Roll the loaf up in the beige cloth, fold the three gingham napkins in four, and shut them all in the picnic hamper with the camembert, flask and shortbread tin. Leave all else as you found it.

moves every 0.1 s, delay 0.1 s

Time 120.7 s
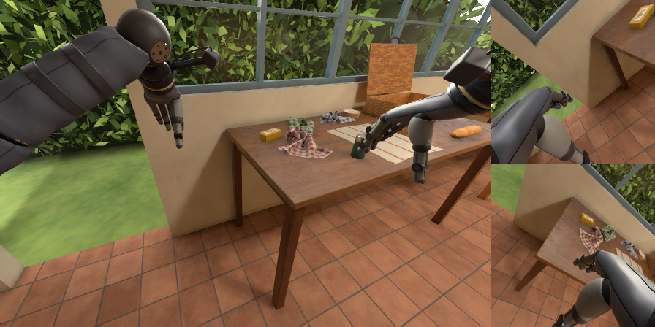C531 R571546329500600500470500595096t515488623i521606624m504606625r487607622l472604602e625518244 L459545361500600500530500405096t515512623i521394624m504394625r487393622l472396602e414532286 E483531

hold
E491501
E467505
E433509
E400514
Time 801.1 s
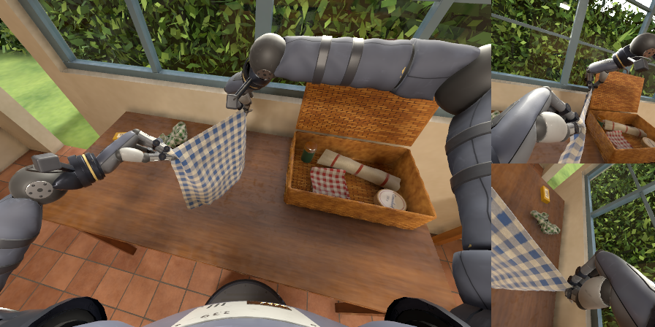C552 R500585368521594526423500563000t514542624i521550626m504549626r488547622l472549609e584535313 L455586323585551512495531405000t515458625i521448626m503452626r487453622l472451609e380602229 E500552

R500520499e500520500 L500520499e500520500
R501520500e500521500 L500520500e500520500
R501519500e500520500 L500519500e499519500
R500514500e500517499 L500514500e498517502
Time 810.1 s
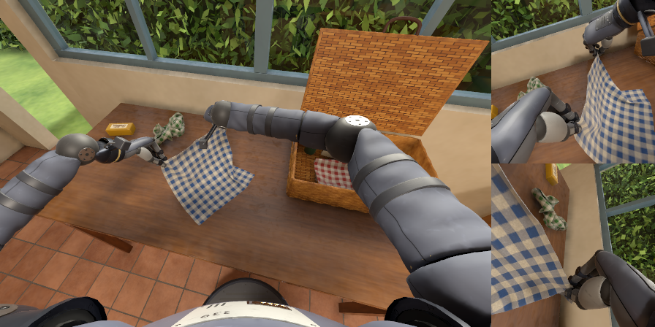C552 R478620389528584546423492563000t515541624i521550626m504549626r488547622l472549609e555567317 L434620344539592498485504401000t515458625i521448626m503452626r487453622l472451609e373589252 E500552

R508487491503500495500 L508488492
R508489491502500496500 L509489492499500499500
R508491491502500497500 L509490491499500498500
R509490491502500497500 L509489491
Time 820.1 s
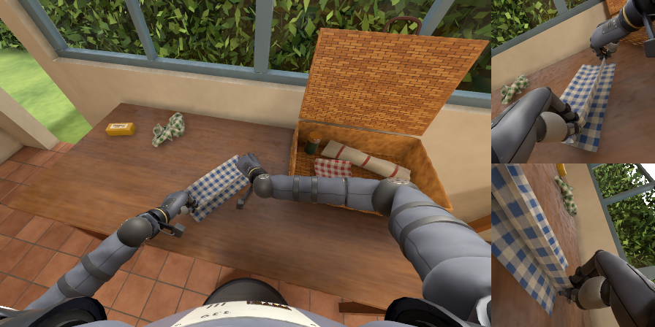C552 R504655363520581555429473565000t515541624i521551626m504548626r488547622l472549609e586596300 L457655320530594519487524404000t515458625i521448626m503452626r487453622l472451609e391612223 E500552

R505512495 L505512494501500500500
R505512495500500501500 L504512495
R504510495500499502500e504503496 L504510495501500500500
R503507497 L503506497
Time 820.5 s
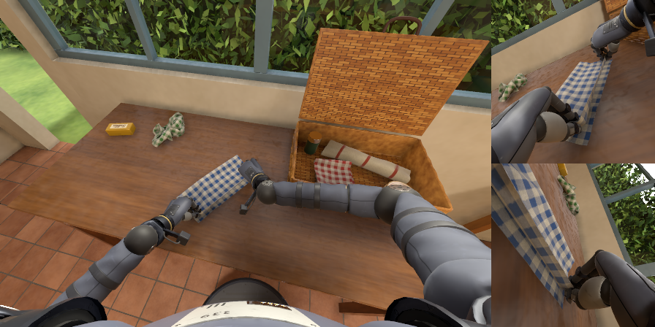C552 R506659361518581555429472565000t515541624i521551626m504548626r488547622l472549609e588599297 L458659318530593520487525404000t515458625i521448626m503452626r487453622l472451609e395615219 E500552

L501502499
hold
hold
hold
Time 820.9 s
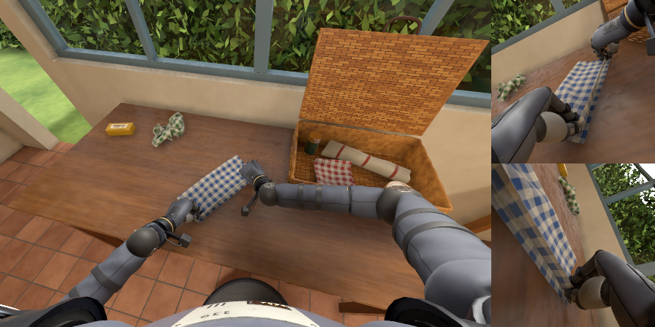C552 R507661360517582555429471564000t515541624i521551626m504548626r488547622l472549609e589599296 L459661317530593521487526404000t515458625i521448626m503452626r487453622l472451609e396615218 E500552

Rt502518493m500494496 Lm502504497
Rt501510496i499495498m500500498r499505500l499505501 Lt502487495i499507497m501498498r499494500l499495501
Rt501495499i500511501m500510499r499515501l499515501 Lt501505499i500493500m501489500r500487501l498484501
Rt500484500i500517501m500515500r500519500l500522500 Lt500517499i499486500m500485500r500479500l500479500
Rt501482500i500517499m500519500r501513500l501516499 Lt500520499i499484499m500482500r500483500
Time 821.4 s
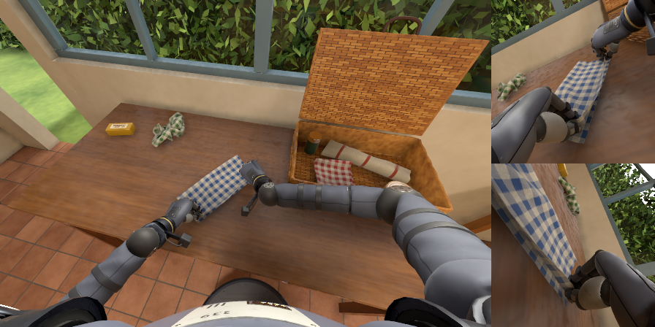C552 R507661361517582555429471564000t515541624i521554626m504552625r487553622l471555610e589599296 L459661317530593521487526404000t515457625i522446626m504448625r487447622l471445610e396615218 E500552

Rt500487501i500510499m500513500r501509499 Lm500488500r500490499
Rt500495500m500506499 Lt500506500i500495499m500494500l501497499
Rm500501500l500501500
hold
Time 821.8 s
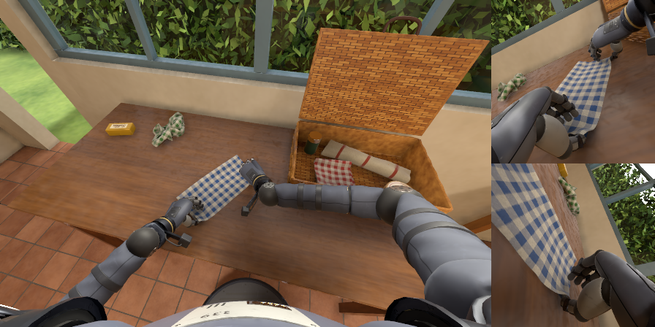C552 R507661361517582555429471564030t515524624i521569626m504570625r488569621l472571609e589599296 L459661317530593521487526404031t515476624i521431625m504430625r487430621l472429609e396615218 E500552

Lt500499500
hold
R500499500
L500499500
hold
R500499500 L500498500
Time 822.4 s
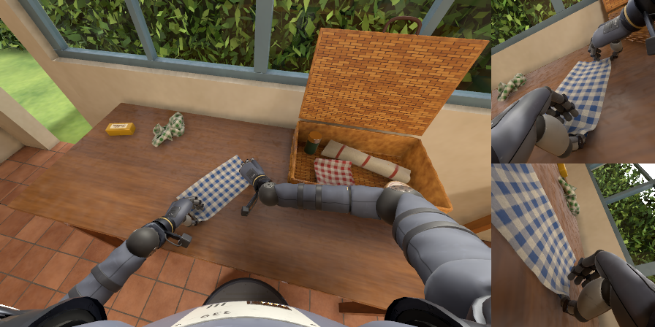C552 R507661361517582555429471564030t515524624i521570626m504569625r488570621l472572609e589599296 L459661317530593521487526404030t515476624i521431625m504430625r487430621l472429609e396615218 E500552

R500498500
L500499500
R500499500 L500499500
R500499500 L500498500
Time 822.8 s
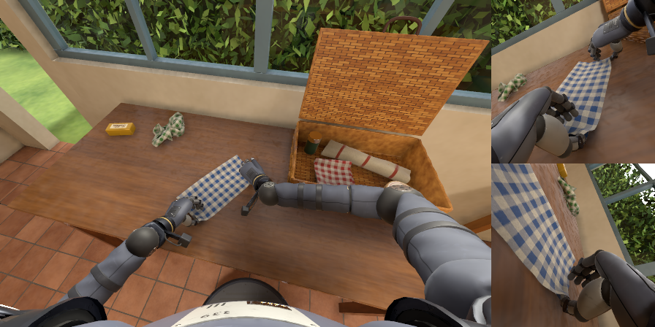C552 R507660361517582555429471564030t515524624i521570626m504569625r488570621l472572609e589599296 L459660317530593521487526404030t515476624i521431625m504430625r487430621l472429609e396615218 E500552

R500497500 L500497500
R501495500 L500496500
R501492500 L500493500
R500489500 L500489500
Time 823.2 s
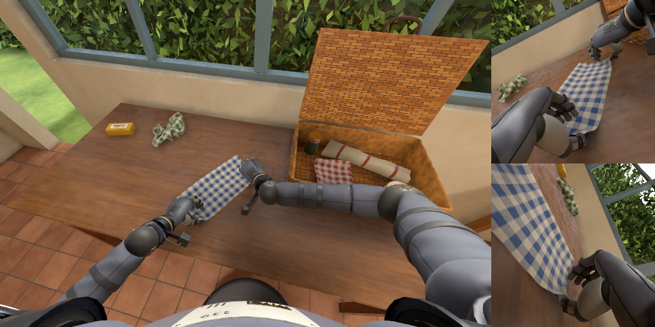C552 R507659361517582555429471564030t515524624i521570626m504569625r488570621l472572609e590599296 L459659317530593521487526404030t515476624i521431625m504430625r487430621l472429609e395615218 E500552

R499485500 L500485500
R500482500 L500482500
R500478500 L500479500
R500477500e504487506 L500477500
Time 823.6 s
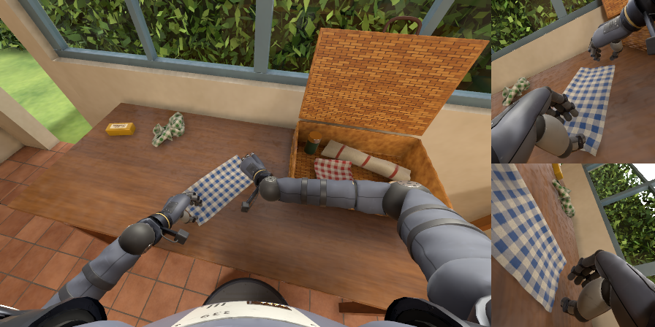C552 R507652361517582555429471564030t515524624i521570626m504569625r488570621l472572609e591596297 L459652317530593521487526404030t515476624i521431625m504430625r487430621l472429609e394614219 E500552

R500477500e503486507 L500477500
R500478500 L500477500
R500480500 L500479500
R500482500 L500482500
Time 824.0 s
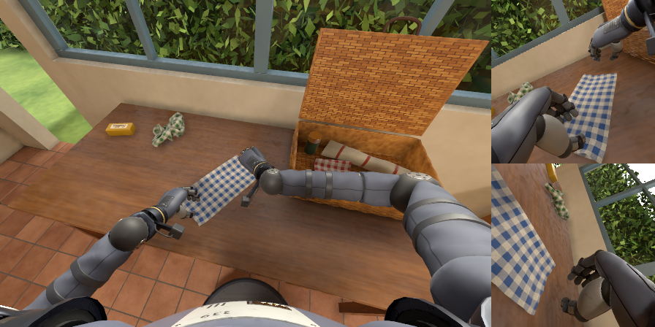C552 R507643361517582555429471564030t515524624i521570626m504569625r488570621l472572609e593591300 L459643317530593521487526404030t515476624i521431625m504430625r487430621l472429609e391612221 E500552

R500489500 L500490500
hold
R500500500
hold
R499500499500501500500t500496500i500504500m500504500r500505500l500505500 L500500501500501500500t500505500i500495500m500495500r500495500l500495500
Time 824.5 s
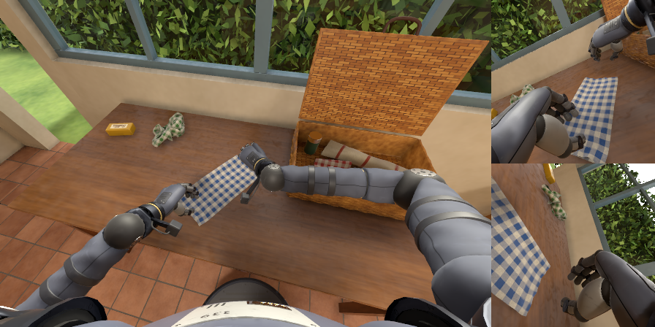C552 R507638361517582555429471564030t515524624i521570626m504569625r488570621l472572609e594589300 L459639317530593521487526404030t515476624i521431625m504430625r487430621l472429609e390611222 E500552

R497500496499506503500t500487500i500513500m500513500r500512500l500513500 L501501507499504500500t500514500i500487500m500487500r500487500l500488500
R495501493497511506500t500480500i500520500m500517500r500520500l501516500 L501501513498507501500t500521500i500479500m500480500r500479500l501482500
R494502492497513508500t500475500i500524499m500520500r500520501l501518497 L500501517498508501500t500525500i500476500m500476500r501483501l500480497
R493501492497514508500t500479500i500520500m500521500r500517500l501514495e487512499 L500501518497508500500t500520500i500483501m500481500r500481500l500485495
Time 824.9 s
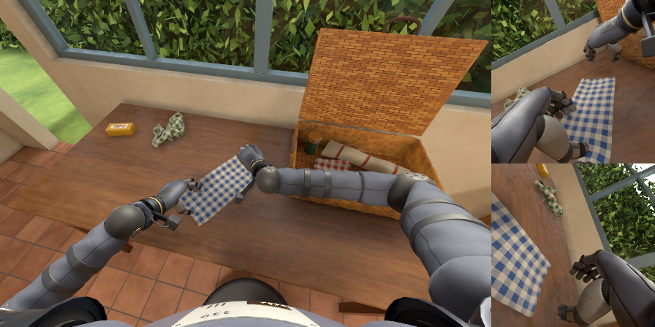C552 R505639358517584551438469572062t515508624i521586626m504584626r488586622l472588610e592592300 L459639321530594517480524405064t515492624i521413625m504414625r487413622l472412609e387610228 E500552

R493501491496514508500r500512499l500509496 L501501517497508500500l500490496
R494501491496513507500r500508499l499507497 L501501517498508501500i500497500r500492499
R494501491497513507500l499506497 L501501517498508501500
R494501492497513508500 L501501517498508501500m500499500
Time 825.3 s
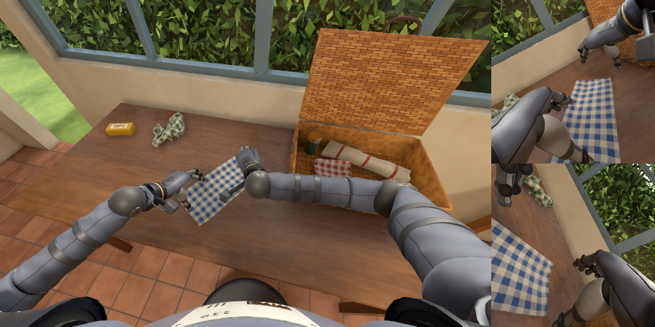C552 R503639354517589543458467584096t515491624i521602625m504602626r488602621l473598605e586597299 L460640328531595510468520407094t515508624i521399626m504399625r487398622l472399604e384607240 E500552

R494501492496514508500 L501501517497509500500
R494502491496514507500 L501501517497508500500
R494501491497513507500 L501501517498508501500
R494501492497513508500e486508497 L501501517498508501500
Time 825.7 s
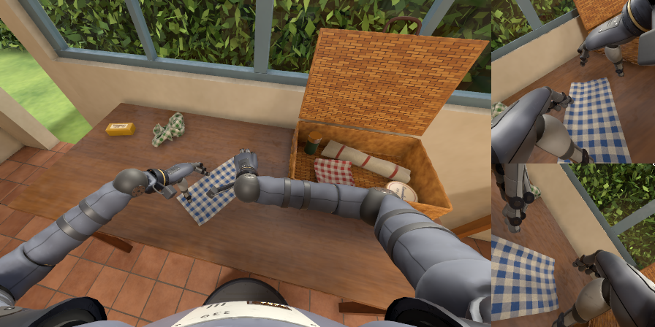C552 R500640350514593535480468593096t515491624i521602625m504602626r488602621l473599605e580603297 L460640335531595502457516411095t515508624i521399626m504398625r487398621l472399604e383604250 E500552

R494501491496513508500 L501501517498508500500
R495501492496513507500 L501501517497508500500
R495501491497513507500 L501501517497508501500
R494501491497514508500 L501501517498508501500
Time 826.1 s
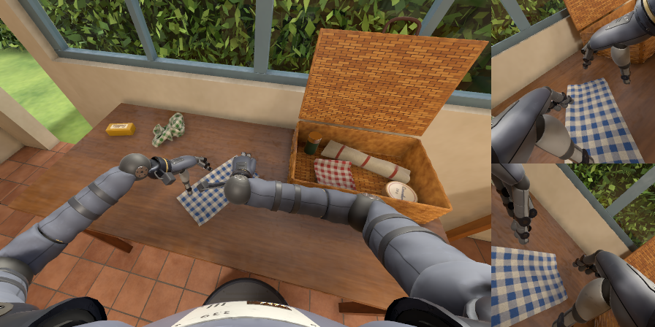C552 R497641346509596527502472596096t515491624i521602625m504602626r488602621l473599605e573607295 L460641342530595494446512417095t515508624i521399626m504398625r487398621l472399604e385603260 E500552

R494502491496514508500 L501501517498508501500
R495501491496513507500 L502501517498508501500
R495501491497513507500 L501501517498508501500
R495501492497513508500 L501501517497508500500
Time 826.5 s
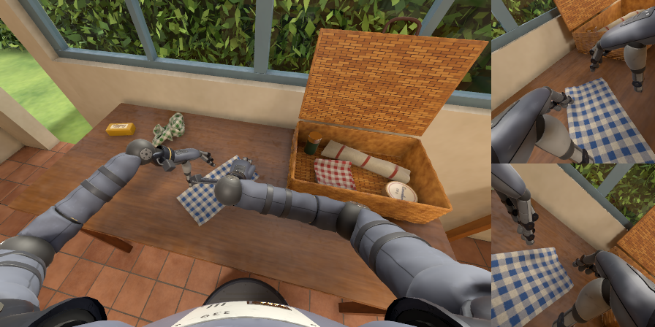C552 R495642342503598521524479595096t515491624i521602625m504602626r488602621l473599605e567612292 L461642349527595488436508424095t515508624i521399626m504398625r487398621l472399604e390603269 E500552

R494502491496513508500e486507495 L501501517497508500500
R495502491496513507500e486506495 L502501517498508501500
R495501491497513507500e486507493 L502501517498508501500
R495501491497513508500e486507491 L501501517498508501500
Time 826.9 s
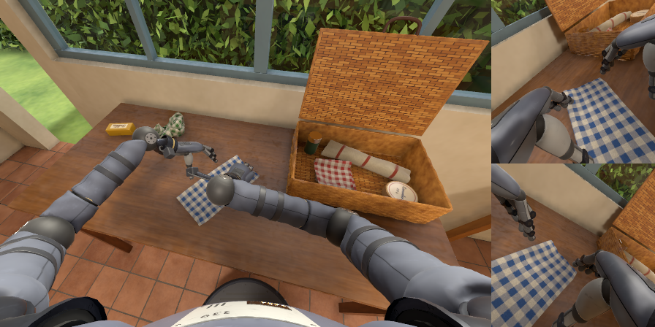C552 R492642338495599516544488589096t515491624i521602625m504602626r488602621l473599605e561615289 L461642356525595481427505432095t515508624i521399626m504398625r487398621l472399604e396602278 E500552

R495501491496514508500e486507491 L501501517498508501500
R494503492496513507500 L502502515498508501500
R494509498498508504500 L504509507498505501500
R494516503 L506516498
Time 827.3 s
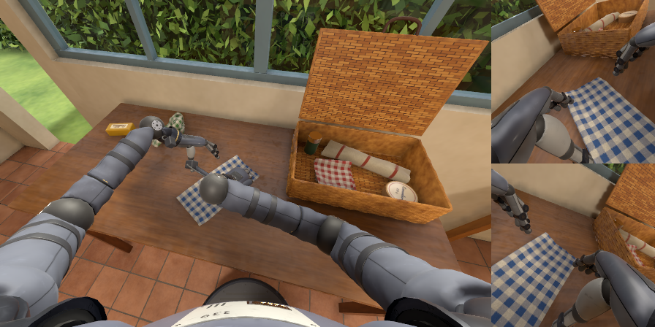C552 R489643335487598512561498579096t515491624i521602625m504602626r488602621l473599605e555618285 L462643363521594475419502441095t515508624i521399626m504398625r487398621l472399604e403600288 E500552

R494519506 L507519493
R493519506 L507519492
R493519507 L507519492
R494519507 L506519494
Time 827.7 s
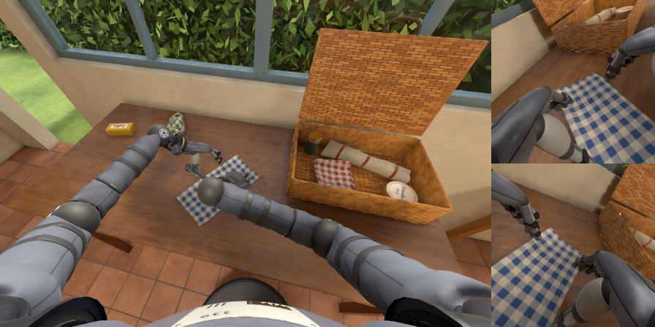C552 R487651337487598512562498579096t515491624i521602625m504602626r488602621l473599605e552619284 L465651360521594474419502441095t515508624i521399626m504398625r487398621l472399604e406603288 E500552

R496517504 L504518496
R499515501 L501515498
R500514500e502501499 L500514499
R501513500 L500513500
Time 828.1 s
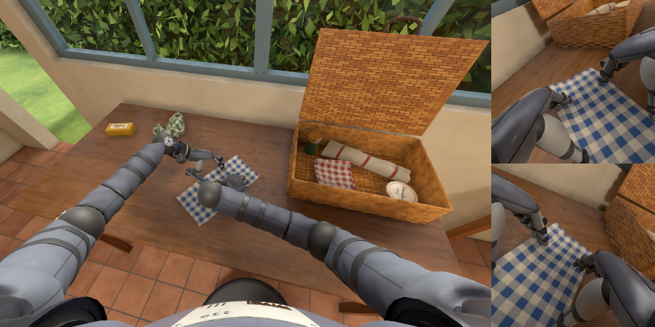C552 R485658339487598512562498579096t515491624i521602625m504602626r488602621l473599605e550620282 L466658359521594474419502441095t515508624i521399626m504398625r487398621l472399604e408606286 E500552

R501508500 L501508500
hold
hold
hold
hold
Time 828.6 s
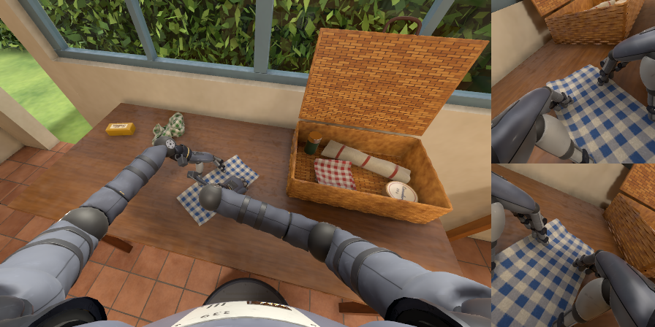C552 R485662339487598512562498579096t515491624i521602625m504602626r488602621l473599605e551620282 L466661359521594474419502441095t515508624i521399626m504398625r488398621l472399604e409607286 E500552

hold
R498500502 L498500502
R497500503e499495507 L497500503
R497501502e501494509 L498502503
R499503501e502495507 L499504501
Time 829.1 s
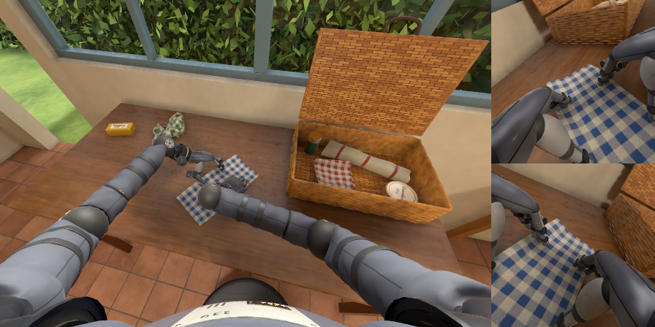C552 R485662340487598512562498579096t515491624i521602625m504602626r488602621l473599605e551619283 L465661360521594474419502441095t515508624i521399626m504398625r488398621l472399604e409606286 E500552

R500504500 L500504500
R501503500 L500503500
R500503500 L500504499
R500504501 L500505499
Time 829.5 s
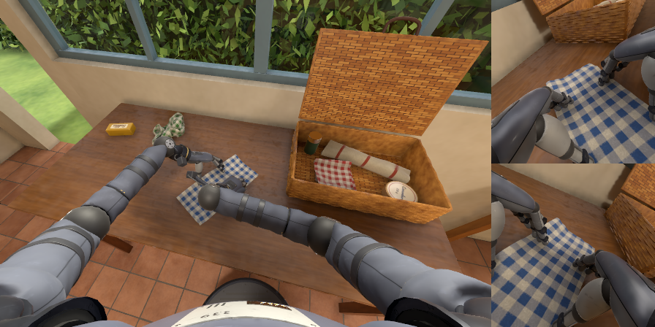C552 R484663340487598513562498579096t515491624i521602625m504602625r488602621l473599605e551618285 L465663360521595475419502441095t515508624i521399626m504398625r488398621l472399604e410607287 E500552

Rm500499500
Rm500499500
Rt500501500
Lr499501501
hold
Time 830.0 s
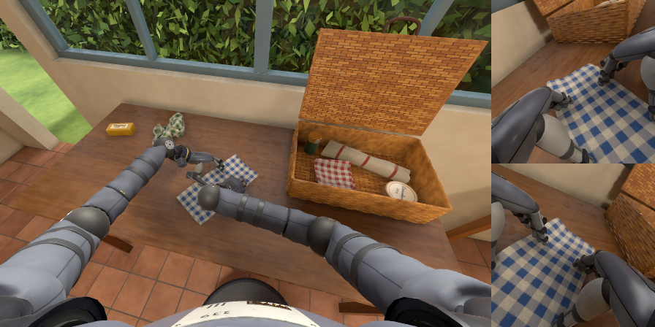C552 R484663340487598513562497579096t515491624i521602625m504602625r488602621l473599605e551618285 L465663360521595476419503441095t515508624i521399626m504398625r488397621l472399604e410607287 E500552

Lr498501501
Rt500506501i500496500m500494501r500495500l499495502 Lt500496500i500501500m500504500r499505500
Rt500507501i500495500 Lt500495500i500502500m500505500l500501501
Ri500496500r500494500l499495502 Li500503500m500505500r499506500
Rt500505500i500496500m500494500r500494500l500494501 Lt500496500i500503499m500505500r500507501l500502501
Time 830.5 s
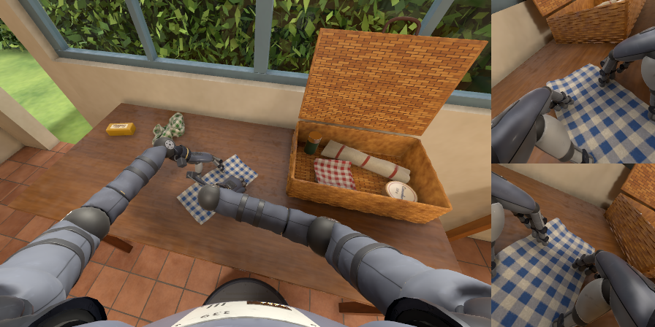C552 R484663340487598513562498579090t515494624i521598626m504601625r488599621l473592608e550618285 L465663360521595476419503441089t515504625i521401626m504400625r488399621l472399604e410607286 E500552

Rt500504500i500496500r500494500l500496500 L499504499t500495500i500503499m500505500r500507501l500504502
Rt500505500i500496500m500494501r500494500 Lt500495500i500503500m500505500r500507501l500505502
Rt500506500i500496500m500494501r500494500l499502499 Lt500495500i500506500m500505500r499507501l500505502
Rt499506500i500496500r500495500l499503498 Lt500495500m500505500r499507501l500503501
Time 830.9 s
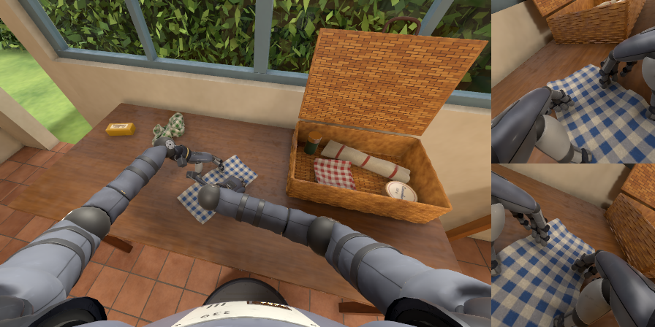C552 R484663340487598513562498579082t516498624i521593626m505598625r488591621l474583611e551618285 L466663361522595476419503441079t515499624i521405625m504405625r488401621l473404607e410607287 E500552

Rt499506500i500496500r500495500l499503498 Lt500495500i500504500m500505500r499507501l500506502
Rt499506500i500496500m499495500r500495500l499508498 Lt500495500i500505500m500505500l500510502
Rt500506500i500496500m499495500r500495500 Lt500496500i500505500m500505500r499502501
Rt500506500i500496500m499495500r500495500 Lt500496500i500505500m500505500l500505500
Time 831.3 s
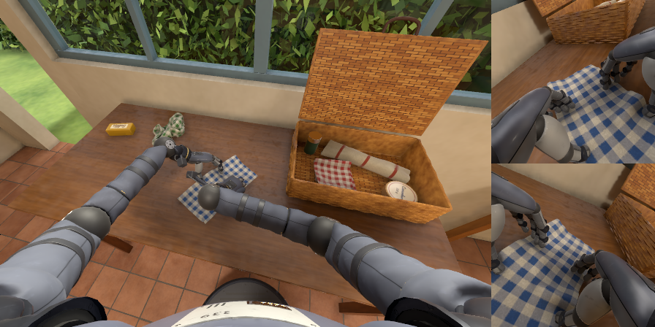C552 R484663340487598513562498579074t515503624i521589626m505595625r488585621l474583611e550618285 L466663361521595476419503441069t515494624i521410625m504410625r488403621l473410609e410607287 E500552

Rt500506501i500496500m500494501r500495500 Lt500496500i500505500m500505500l500503500
Rt500506501i500495500r500495500 Lt500496500i500505500m500505500l500504500
Rt500505500i500495500m500495500r500495500 Lt500496500i500505500m500505500r499501500l500504500
R501504500i500495500m499495500r500495500 Lt500496500i500505500m500505500l500504500
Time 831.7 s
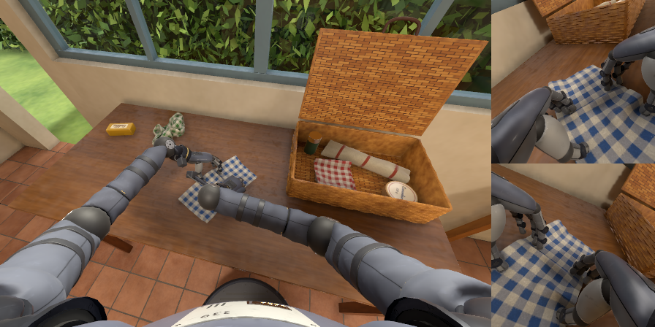C552 R484663340487598513562498579064t516508625i521583626m505591625r488578621l473590609e551618286 L465663361521595476419503441057t515489624i521418625m504415625r488402621l473419610e410607287 E500552

Ri500495500m499495500r500495500 Li500505500m500505500l500504500
Rt499504500i500495500m499495500r500495500 Lt500497500i500505500l500504500
Rt499505500i500495500m499495500r500496500 Lt500497500i500505500m500505500l500504500
Ri500494500m499495500r500496500 Lt500497500i500505500l500504500
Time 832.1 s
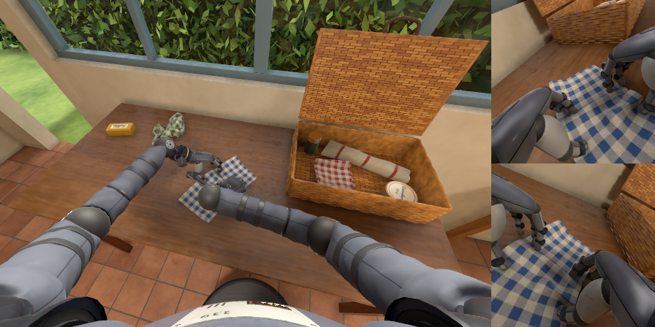C552 R484663340487598513562498579056t516511624i521576626m505588625r488572621l473590609e551618285 L466663360521595476419503441049t515485624i521424625m505418625r488403621l473425609e410607287 E500552

Rt499505500i500494500m499495501r500496500 Lt500497500i500505500m499505500l500504500
Rt500504500i500494500r500496500 Lt500497500i500505500l500504500
Rt500504500i500494500m499495500r500496500 Lt500497500i500505500m499505500l500505500
Rt500504500i500494500r500496500 Lt500497500i500505500l500505500
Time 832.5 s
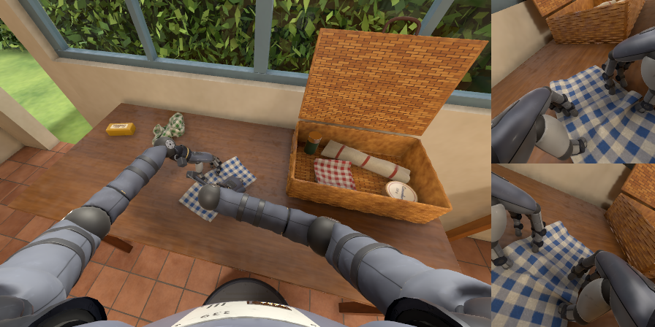C552 R484663340487598513562498579046t515516624i521569626m505585625r488567621l473590609e551618285 L466663360521595475419503441041t515481624i521431625m504420625r488403621l472430609e410607287 E500552

Rt500504500i500494500m499495500r500496500 Lt500496500i500505500m500505500l500506500
Rt500505500i500494500m500495500r500496500 Li500505500m500505500l500506500
Rt499505500i500494500r500496500 Lt500496500i500505500m499500500l500506500
Rt499505500i500494500m500495501r500496500 Lt500496500i500505500m499500500l500506500
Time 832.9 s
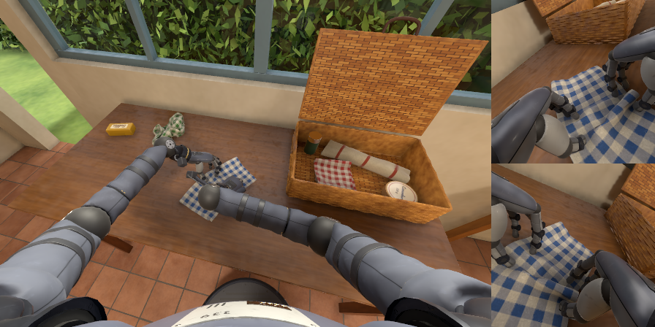C552 R484663340487598513562498579037t516519625i521561626m504581625r488562621l472590609e551618285 L466663360521595475419503441033t515477624i521437625m505422625r488403621l472437610e410607287 E500552

Rt499505500i500494500r500496500 Lt500496500i500505500l500506500
Rt500505500i500493500m499495501r499496500 Lt499496500i500506500l500506500
Rt500505500i500493499m499495500r499495500 Lt499496500i500506500l500506500
Rt500505500i500492498m499494500r500495500 Lt500496500i500506500l501506500
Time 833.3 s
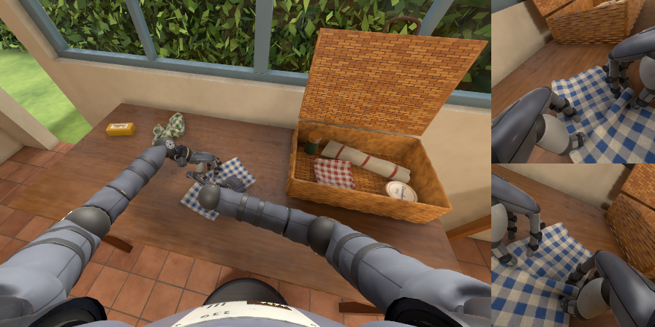C552 R484663340487598513562498579027t515524625i521554626m505578626r488557621l472590609e551618286 L466663360521595475419503441026t515473625i521443626m504421625r488403621l472444610e410607287 E500552

Rt500505500m499499500r500495500 Lt500496500i500507499l501505499
Rt500505500r500495500 Lt500496500i500507498
Rt500505500r500495500 Lt500496500l500501500
Rt500506500 Lt500496500
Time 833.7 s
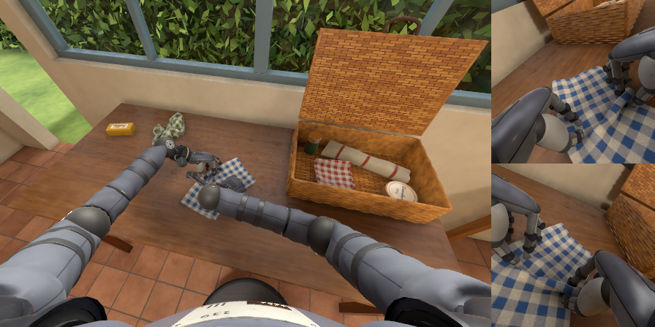C552 R484663340487598513562497579017t515530625i521547625m505577625r487551622l472590609e551618286 L466663360521595475419503442017t515468625i521451625m504421625r488403621l473451609e410607287 E500552

Rt499506499 Lt500496500
Rt499507499 Lt500495500
Rt500507499 Lt500495500
Rt500505499 Lt500494499
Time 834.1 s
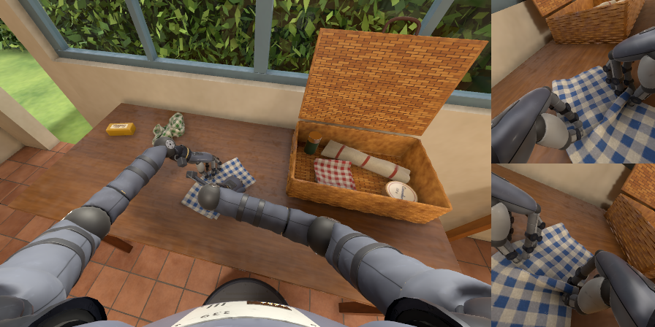C552 R484663340487598513562498579015t515533625i521548625m504577625r488547622l472590609e551618286 L466663360521595475419503442012t515464625i521452624m504421625r488402621l472451609e410607287 E500552

Rt500508497i499496498m500498499r500509500 Lt500494499i500498500
Rt501514495i499492497m500496499 Lt500492499
Rt502519493i499489495m500494499l500499500 Li500499500
Li500499500
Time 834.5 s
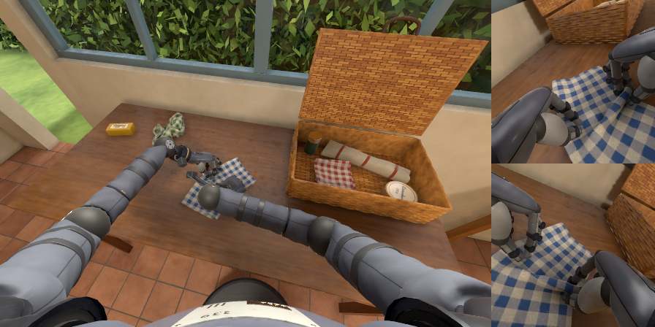C552 R484663340487598513562498579013t515535624i521549625m505576625r488553621l472591609e551618285 L466663360521595475419503442010t515460625i521449625m504421625r488403621l472451609e410607287 E500552

Lt500495499
Rm499498500l501498501
Rt503514495
Lt501495498i500505499m500501500r500503501l500488500
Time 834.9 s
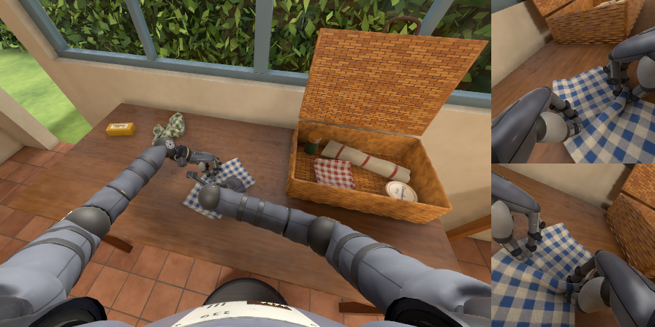C552 R484663340487598513562498579008t513539623i523549625m505573624r488556621l472589609e551618285 L466663360521595475419503442008t514456625i521446626m504421625r488403621l472451609e410607287 E500552

Rl500501500 Lt502489495i499508497m500503500r500504501l500487500
Lt502484492i499511495m500505499
hold
Lt503487494i499510496
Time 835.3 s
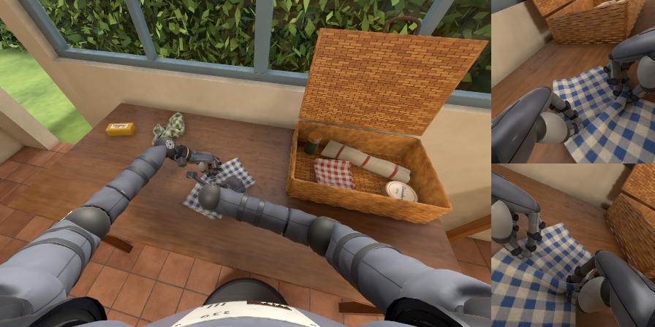C552 R484663340487598513562498579007t513540623i523549625m505573624r488556621l472588610e551618285 L466663360521595475419503441004t514454623i521447626m504423625r489403621l472439609e410607287 E500552

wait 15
L499503499
hold
hold
hold
R500502499
hold
hold
hold
L499503499
hold
hold
R501502499
hold
L499502499
hold
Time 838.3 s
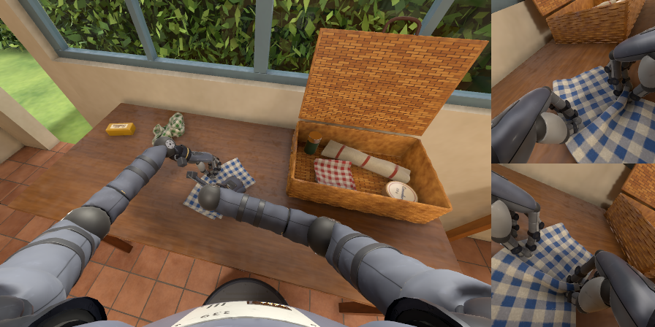C552 R484663340487598513562498579006t512540623i523549625m504573624r488556621l472588609e551618285 L466662360521595475419503441001t513452622i521446626m504426624r489403621l472438609e410607286 E500552

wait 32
R501501500501500502500 L499499499500498501500
R501500499502500503500 L499496499501496501500
R501500499502500504500 L499492499502497501500r499503500
R500500499502500504500 L500490499502499501500
